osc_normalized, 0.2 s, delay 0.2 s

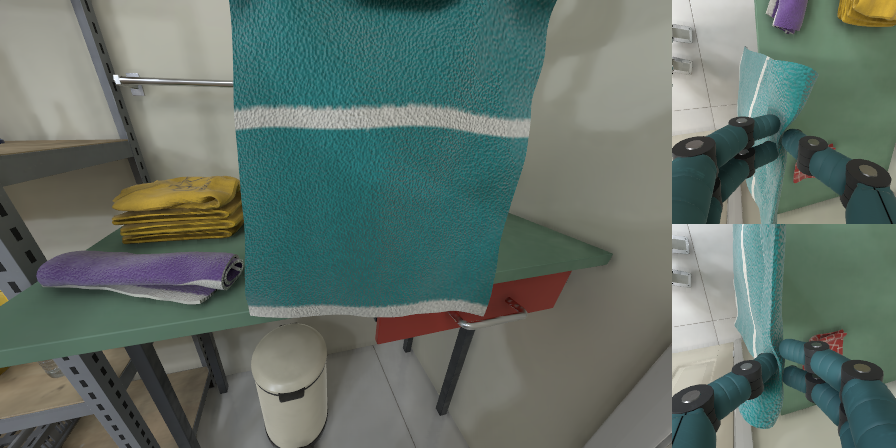R 413 -108 1195, 28 4 -96, 95 17 28, 1, tips 0 -13 146, 12 5 146, -12 5 146. L 394 25 1197, 28 3 -96, 95 14 28, 1, tips 0 7 145, 12 -11 146, -12 -11 146. Base. Head 0 24. Camera 201 0 1071, 91 0 -41, 0 -100 0

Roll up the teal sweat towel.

[0.000, 0.000, 0.000, 0.000, 0.000, 0.000, 1.00, 0.000, 0.000, 0.000, 0.000, 0.000, 0.000, 0.000, 0.000, 0.000, 0.000, 0.000, 0.000, 0.000, 0.000, 0.000, 1.00, 0.000, 0.000, 0.000, 0.000, 0.000, 0.000, 0.000, 0.000, 0.000, 0.000, 0.000, 0.000, 0.000, 0.000]
